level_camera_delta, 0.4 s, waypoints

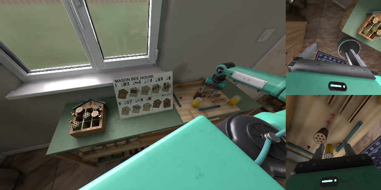R 496 529 503, 0 100 0, 84 0 -54, 62. L -654 213 66, 0 100 0, 88 0 48, 110. Base. Head -28 48. Camera 656, 0 74 67, 100 0 0

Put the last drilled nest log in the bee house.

R480503529500500500500 L500500500 B500500500
